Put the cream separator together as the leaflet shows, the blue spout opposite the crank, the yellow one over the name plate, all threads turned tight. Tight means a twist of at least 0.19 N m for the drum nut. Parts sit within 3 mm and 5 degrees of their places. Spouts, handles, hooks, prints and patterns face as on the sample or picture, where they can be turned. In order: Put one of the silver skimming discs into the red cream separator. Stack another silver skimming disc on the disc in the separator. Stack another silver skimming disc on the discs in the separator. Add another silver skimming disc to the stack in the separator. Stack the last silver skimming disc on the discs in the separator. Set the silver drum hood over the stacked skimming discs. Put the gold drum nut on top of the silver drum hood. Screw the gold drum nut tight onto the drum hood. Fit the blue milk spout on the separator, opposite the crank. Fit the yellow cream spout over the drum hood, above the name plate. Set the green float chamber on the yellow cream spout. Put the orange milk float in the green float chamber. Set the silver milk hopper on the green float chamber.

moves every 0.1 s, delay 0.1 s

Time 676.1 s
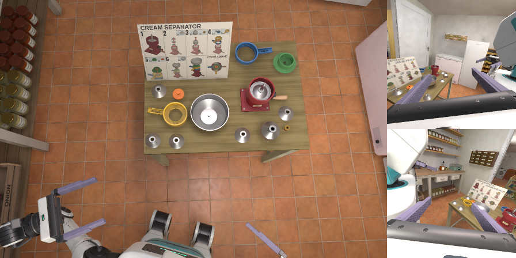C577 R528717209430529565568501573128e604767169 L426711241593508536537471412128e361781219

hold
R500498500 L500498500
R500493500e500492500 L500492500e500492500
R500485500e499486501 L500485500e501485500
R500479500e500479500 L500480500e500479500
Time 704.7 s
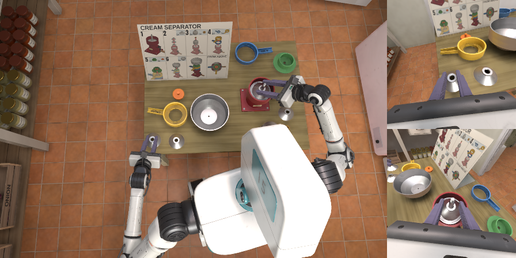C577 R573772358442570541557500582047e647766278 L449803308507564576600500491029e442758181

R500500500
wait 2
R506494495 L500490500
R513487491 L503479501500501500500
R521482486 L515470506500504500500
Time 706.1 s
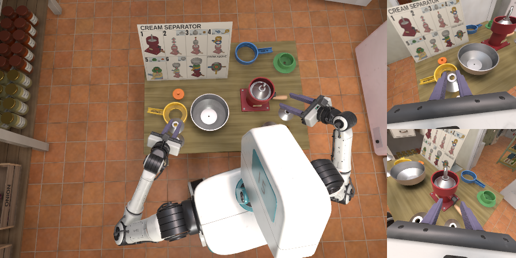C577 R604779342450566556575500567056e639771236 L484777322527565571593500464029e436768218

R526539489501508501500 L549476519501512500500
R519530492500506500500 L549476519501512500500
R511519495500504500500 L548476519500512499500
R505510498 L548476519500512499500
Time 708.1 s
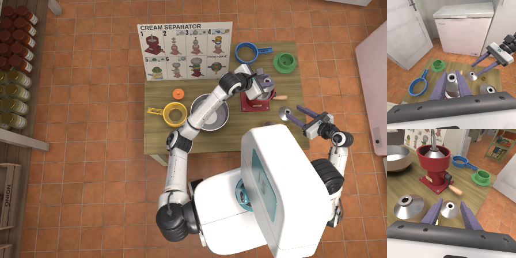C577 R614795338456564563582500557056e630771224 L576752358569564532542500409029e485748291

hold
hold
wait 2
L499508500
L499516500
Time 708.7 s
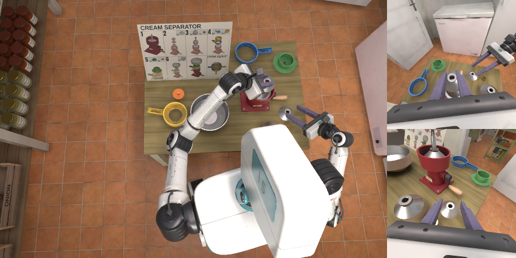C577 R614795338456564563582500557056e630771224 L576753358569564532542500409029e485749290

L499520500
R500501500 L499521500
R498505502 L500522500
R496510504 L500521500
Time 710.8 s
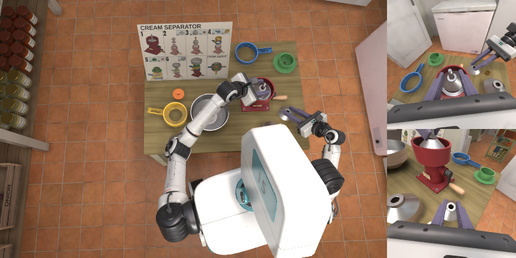C577 R612801341456564563582500557028e628773227 L574768357569564532542500409047e481757284

R497461501500498500500 L469481485
R494455501500496500500 L462488481500499500500
R493452502500494500500 L457496477500498500500
R490452504500493500500 L454502474499498500500e466515475
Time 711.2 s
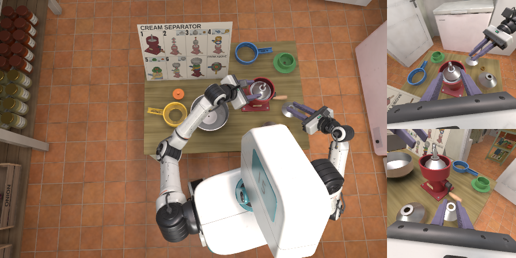C577 R610783342454565561579500561028e638771235 L559762350569564534544501410056e468760279

R487453506500493501500 L453505474499498500500e467515471
R483454507500493501500 L454508475499498500500e466513468
R478457509501493500500 L454509475499498500500e465510466
R471462512501492500500 L454511474499498500500e466508462
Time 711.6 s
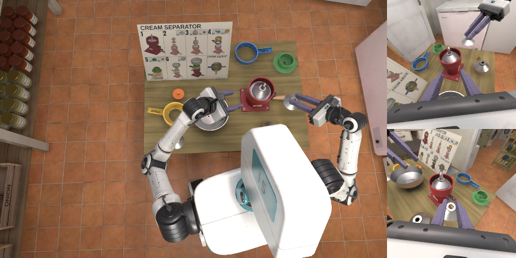C577 R604762344447565555573500569028e650766252 L539764339568564536547500412056e453766266

R466467515500492500500 L454513474500498500500e467506458
R462475518500492501500 L455516475500498500500e468504454
R459483519501492501500 L455518476499498500500e471501452
R458491520501493501500e504480540 L456520476499498500500
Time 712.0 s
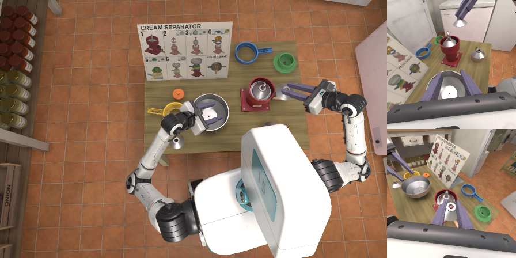C577 R588750351441565548564500577028e659755274 L519770327566564539550500414056e439768245

R461498519500494501500e498486535 L457521477500498500500
R472506513501496501500 L458523477500498500500
R485510507501498501500 L459525477500498500500
R494508503 L459526478500497500500
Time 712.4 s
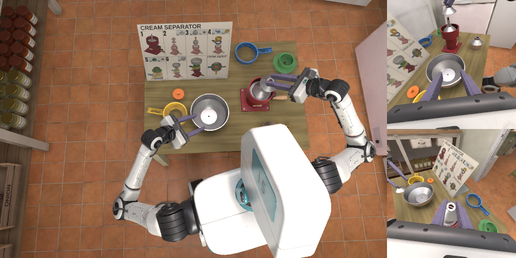C577 R574750358438565544558500582028e658751284 L500779317565564541553500415056e429763222

L459527478499497501500
R499501500 L460527479499498501500e496486459
L463525480500498500500
L472519485500498500500
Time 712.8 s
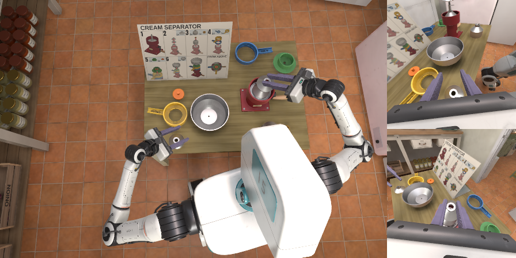C577 R573751358437564544558500582028e657752284 L482791307564564543556500417056e427757203

L482512490
L491507495
hold
hold
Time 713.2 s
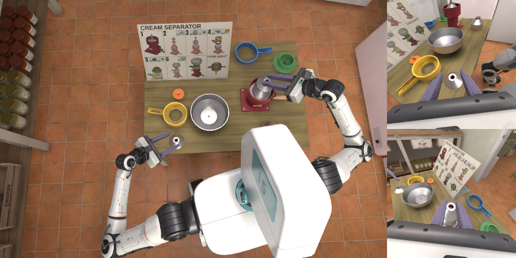C577 R573751358437564544558500582028e657752284 L475795303563564544557500418056e428755199

L500500500
hold
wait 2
R500507500
R500514500
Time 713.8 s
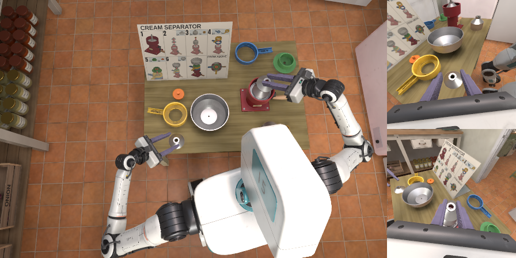C577 R573752358437564544558500582028e657752283 L475795303563564544557500418056e427755199

R500519500
R500520500 L501501500
R500520500 L503505502
R500519500 L505509503
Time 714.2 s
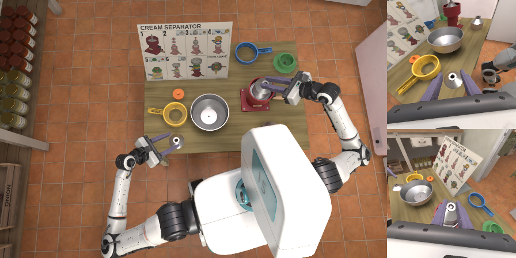C577 R573760358437564544557500582028e656756278 L476796303563564544557500418056e428755199

R500516500 L506512504
R500513500 L507514505
R500510500 L506512504
R500507500500500500519 L504509503500499500460
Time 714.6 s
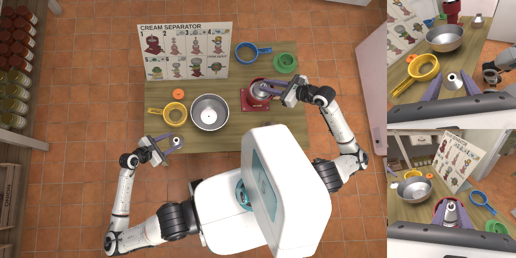C577 R573767358437564544557500582028e655758275 L478801305563564544557500418056e430759201

R500504500 L502506502500499500460
R500502500 L501503501500500500460
R500502500
L500500500500500500460
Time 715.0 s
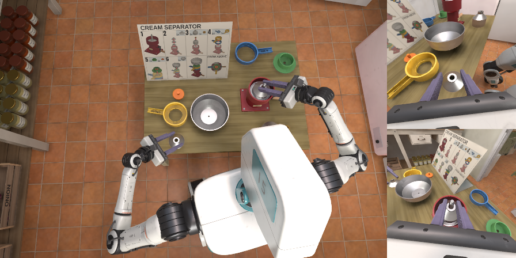C577 R573768358437564544557500582034e655759274 L479803306563564544557500418041e431760202

L500500500500500501469
hold
hold
hold
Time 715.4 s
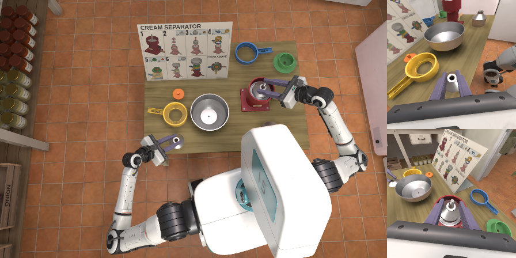C577 R573768358437564544557500582047e655759274 L479803306563564544557500418028e430759202

hold
R505494496 L500491500
R511488492 L501479500
R518483488 L505466502500500500500
R524480486500501500509 L510458505
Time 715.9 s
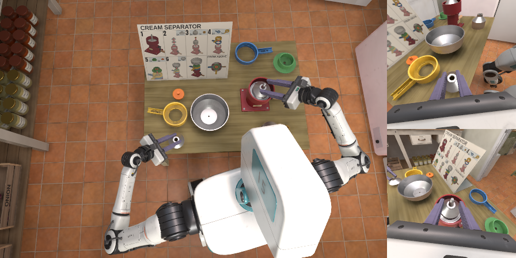C577 R578764355437564544558500582047e657757271 L480795306562565544558500418028e428757202

R531482488501505501500 L516455509
R536487491502510501500 L522455513
R541491493502513502500 L528457515e497507539
R544494494502515503500 L532460517
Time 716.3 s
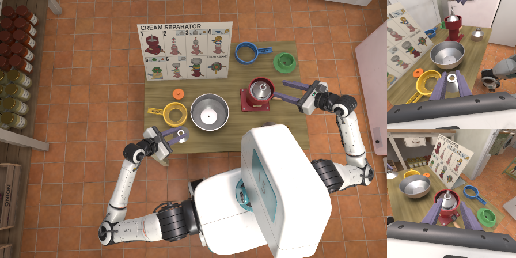C577 R593757351442562554568499574056e657759259 L489776312562565544558500418028e424757215

R544496495502516503500 L536464519
R541496496502515502500 L539469521
R532498497501511501500 L541474523
R521499498501507501500 L543479524
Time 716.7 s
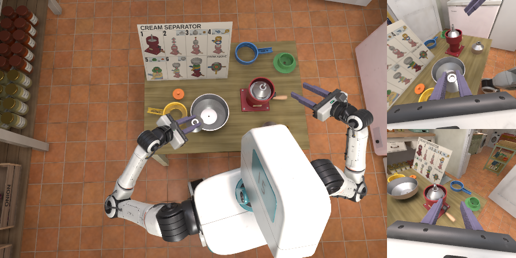C577 R610755348453558566581500558056e652764247 L506762321562565544558500418028e428760240

R510499499 L545484524
R503500500500501500500 L546487524e533503549
L546489525e536501545
L546491525e536498541
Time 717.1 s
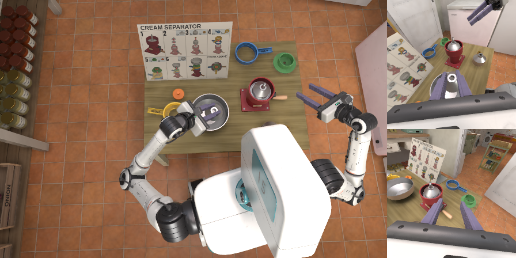C577 R613755348454557568583500556056e651764245 L526756332562565544558500418028e442761263

L546491525e536495537
L546491525
L546491525500500499500
L546492525
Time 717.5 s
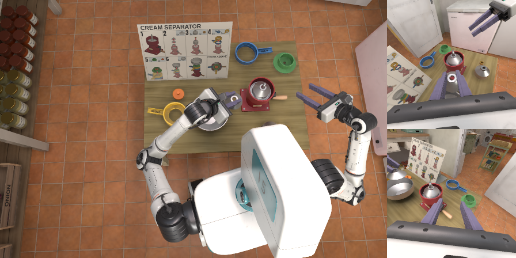C577 R613755348454558568583500556056e651764245 L547752342562565544558500418028e459757279

L545492526
L545492526
L545494525e539486518
L542497523501500499500e536488513
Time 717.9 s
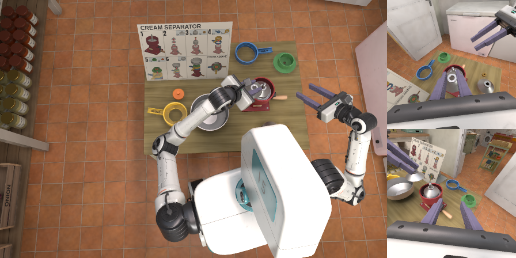C577 R613755348454558568583500556056e651765245 L567749354562565543557500418028e476749289

L529505516e524494505
L515509509
L505508505
L501505502
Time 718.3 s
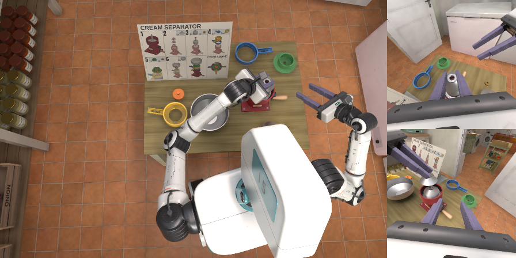C577 R613755348454558568583500556056e651764245 L576751358563564544557500418028e483748291

hold
hold
hold
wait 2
L500508501
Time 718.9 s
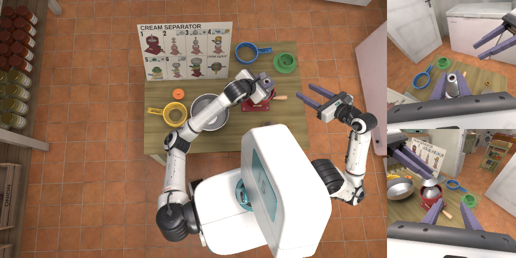C577 R613755348454558568583500556056e651764245 L576752358563564544557500418028e483748290

L500516501
L500521501
L500521500
L500519500
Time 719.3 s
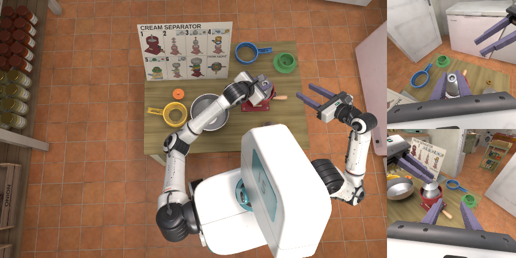C577 R613755348454558568583500556056e651764245 L576760359563564544557500418028e481752288

L500516500
L500513500
L500510500500500500519
L500506500
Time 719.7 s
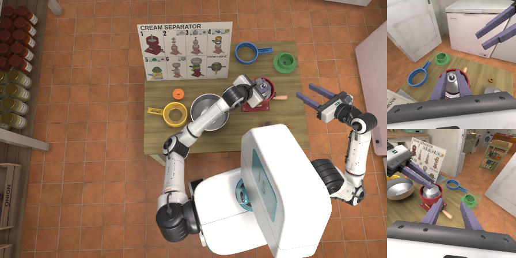C577 R613755348454558568583500556056e651764245 L576766359563564544557500418028e481754286

hold
hold
hold
hold
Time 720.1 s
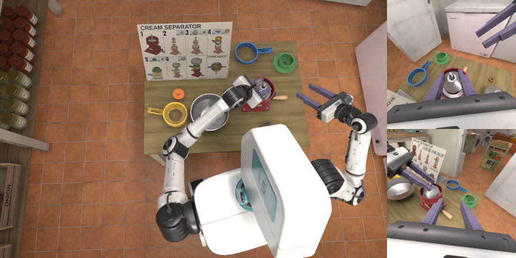C577 R613755348454558568583500556056e651764245 L576767359563564544557500418047e481755286

L500500500
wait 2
L494494496
L488487490500500500515
L484482483500501500500
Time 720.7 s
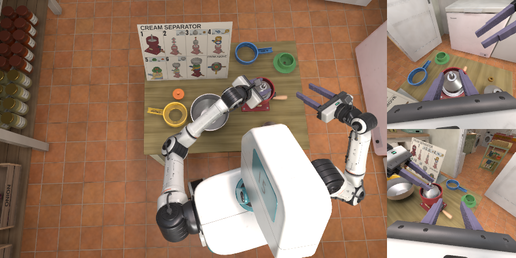C577 R613755348454557568583500556056e651764245 L573764357563564544557500418047e478755286

L484482475500502500500e486504496
L497492465500506499500e490510491
L513506456500511499500e495514488
L522514453501513499500e499515486
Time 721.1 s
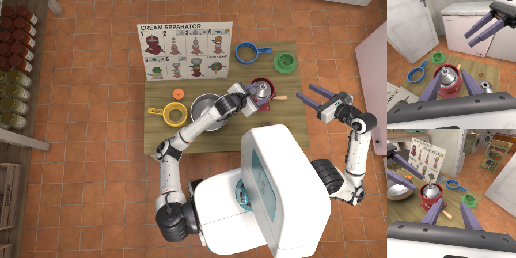C577 R613755348454557568583500556056e651765245 L572761342567563538550500413062e474759282

L524516454501513498500
L523519455500513498500
L522523458500513498500
L518529465500510499500
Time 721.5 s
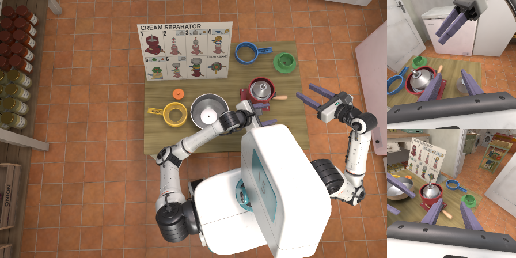C577 R613755348454557568583500556056e651764245 L582769322575561525532500405062e474765275

L513534474500507499500
L508530485
L503522495500501500500
L500511499
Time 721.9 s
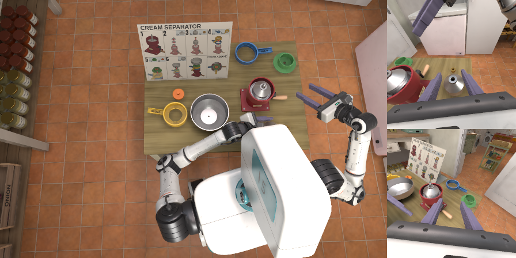C577 R613755348454558568583500556056e651764245 L586782315577560521526500403062e473770269

L500504500
L500501500
hold
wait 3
L503506501
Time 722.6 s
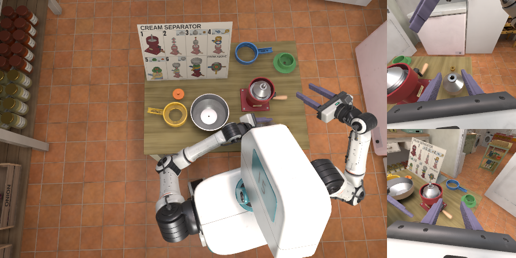C577 R613755348454558568583500556056e651764245 L586783315577560521526500403062e473770269

L506513502
L508516502
L508516502
L507514503
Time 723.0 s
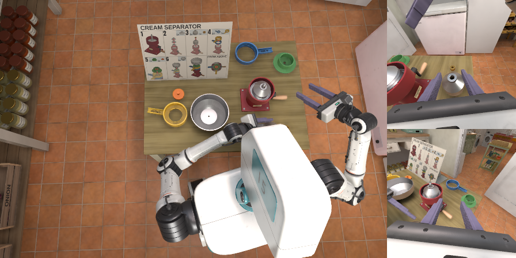C577 R613755348454558568583500556056e651764245 L589788316577560521526500403062e475771268

L505511502500500500460
L503506501500500500460
L502503500500500500460
L501501500500500500460
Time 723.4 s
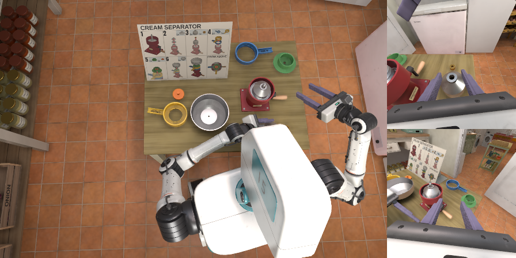C577 R613755348454558568583500556056e651764245 L591792316577560521526500403050e476772267

L500500500500500500461
hold
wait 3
L500491500
L499480500
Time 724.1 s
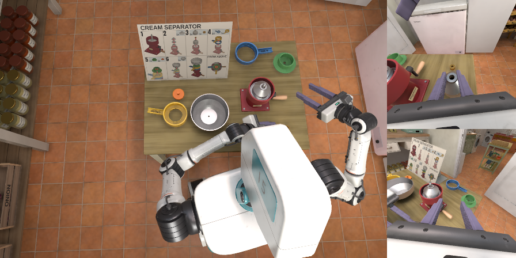C577 R613755348454558568583500556056e651764245 L591792316577561520526500403032e476772268

L500468501500499500500e505495508
L499459503500498499500
L498453506500496499500
L497451508500495500500
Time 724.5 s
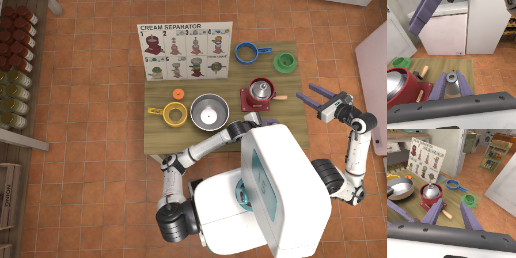C577 R613755348454557568583500556056e651764245 L590777317577560522528499404032e479768273

L496451511501494500500
L496452514501493500500
L494454519500493499500
R500501499 L491457525500493499500e511479519
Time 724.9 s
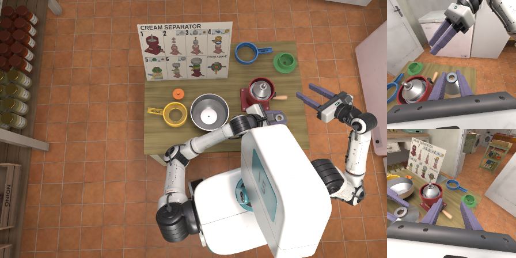C577 R613755348454557568583500556056e651764245 L588756323574561530537500407032e483759282

R499506497497501498500 L489463531500492500500e503474521
R499513493493501496500 L487468536500492500500e494469522
R499521488489502494500 L485475542501492500500
R499527484486503492500 L484483546501492500500
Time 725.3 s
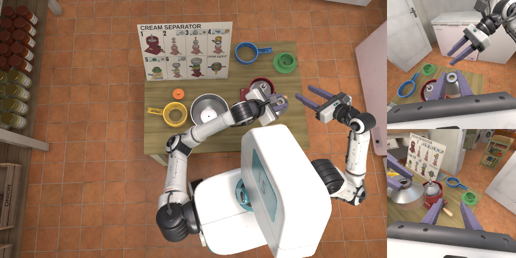C577 R613759346458564564584501555056e653762245 L583741337570561538548500412032e483747291

R500530483485503491500 L484491545500493499500
R500532482484502491500 L485498542500494499500
R499532481483502491500 L489506529501496500500
R499531481483503491500 L494510515501497500500
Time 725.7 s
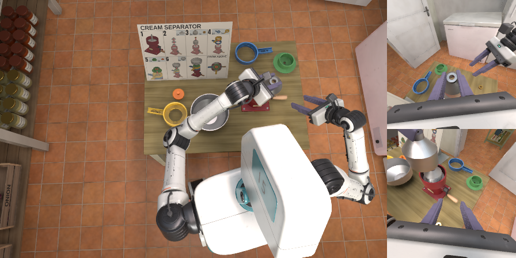C577 R612773339470582549586502551056e660756248 L577738356566560544556499417032e482742294

R500530481484503491500 L498508506
R500529481484502491500 L499504502
R499529481484502491500
R499529481484503491500e508487527
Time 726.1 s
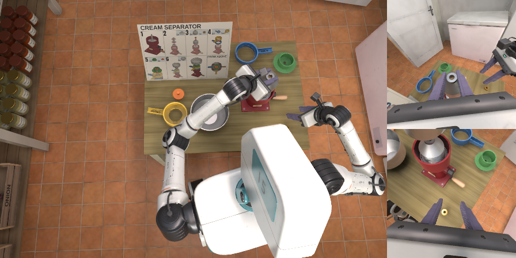C577 R612786330484595527588502547056e665749257 L576741359565560546558500418032e482744293

R500528481484503491500
R500526482485502492500e507483530
R499519486488501494500e508481525
R500512490492501496500e505485517
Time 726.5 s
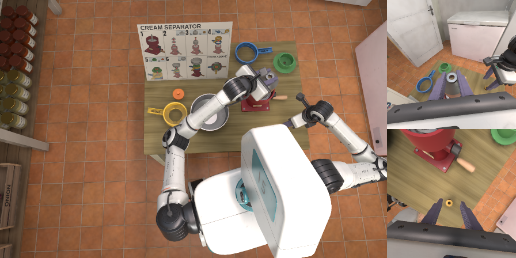C577 R612798322498600505590500543056e668742269 L576741359565560546558500418032e482744293

R500506495e502492508
R499503498499500500500
hold
hold
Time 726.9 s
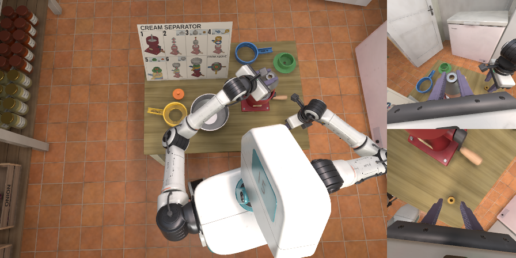C577 R612801320500600500591500542056e669740272 L576741359565560546557500418032e482744293

hold
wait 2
L500507500
L500514500
L500519500
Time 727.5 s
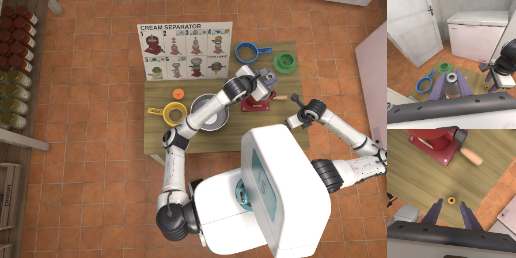C577 R612801320500600500591500542056e669740272 L576743359565560546557500418032e481745292

L500520499
L500521500
R500501500 L499521500e500513492
R500506500 L499521500
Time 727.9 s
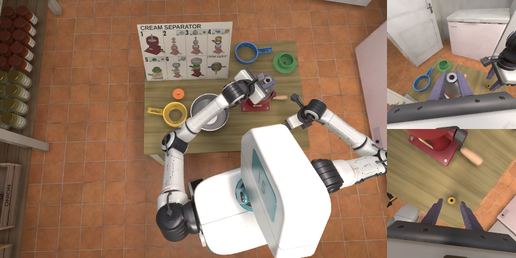C577 R612801320500600500591500542056e669740271 L576752359565560546557500418032e480751289

R500511500 L500520500
R500515500 L500517500
R500516500 L500514499
R500514500 L500510499
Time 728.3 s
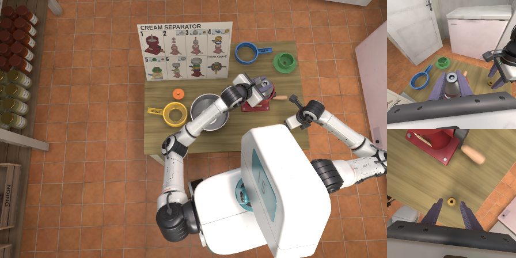C577 R612806320500600500591500542056e668742270 L576761359565560546557500418032e479755286

R500511500500500500460 L500508500500500500520
R500506500500501500460 L500505500
R500503500500501500460 L500502500
R500501500500500500500
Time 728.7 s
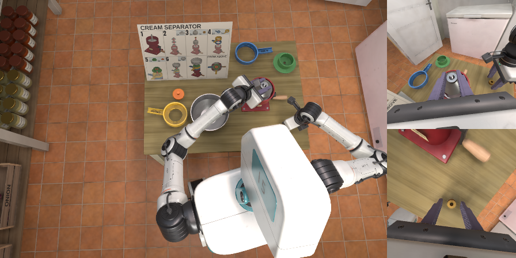C577 R612810320500600500591500542056e667743270 L576763359565560546557500418042e479756285

R500500500500500500460
R500500500500500500473
hold
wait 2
R500489500 L494494496
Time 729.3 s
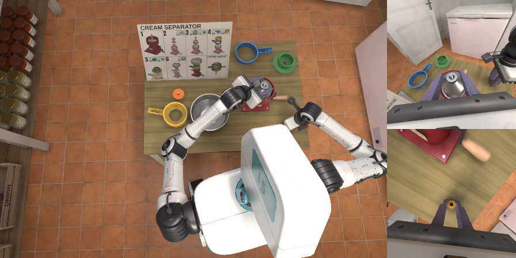C577 R612810320500600500591500542027e667743270 L576764359565560546557500418052e479756285

R499477501 L488486492
R494466506500498500500 L480479487
R488460512500496500500e500482530 L474477484500500500504
R484460516500495500500e493491535 L469482485
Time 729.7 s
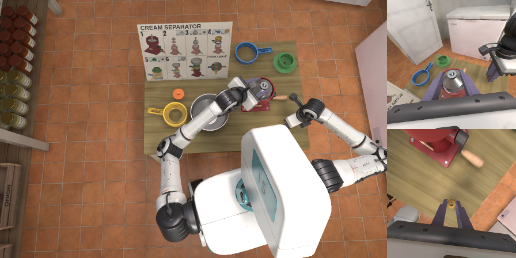C577 R609797323500600500590500544027e668738277 L568756353565560546558500418052e472755285

R482464518500494500500e483509534 L466489487
R480466520500494500500e475517537 L462494488500501499500
R478465523500494500500e474509541 L459497488
R476465524500494500500e478492543 L457499487500500499500
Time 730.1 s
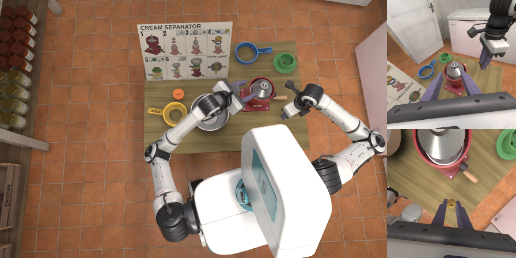C577 R601781332500600500585500552027e659742294 L551752348566559546557500418056e459757279

R475466524500494500500e483476542 L457498487
R475466525500494501500e483469539 L457498488
R473466528501493501500e479469537 L456499488501500499500
R470466531501492501500e474468536 L457499487
